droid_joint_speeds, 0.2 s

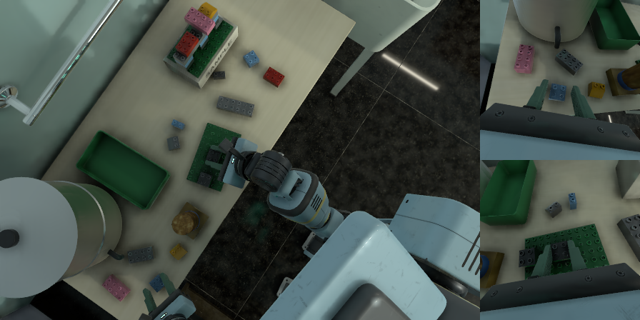R joints 41 -12 1 123 -2 -87 165, 549 -186 28, 69 13 -72, 19 -98 0, 30. L joints 108 52 -100 131 -157 65 79, 505 161 42, 67 -21 -71, -29 -96 0, 45. Torso joints 310. Base. Camera 431 -139 1014, 6 -7 -100, -86 -51 -1

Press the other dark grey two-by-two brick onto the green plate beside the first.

[0.00, 0.00, 0.00, 0.00, 0.00, 0.00, 0.00, 1.00, -0.12, 0.00, -0.03, -0.09, -0.14, -0.13, -0.03, 0.59, 0.000, 0.000, 0.000, 0.00]
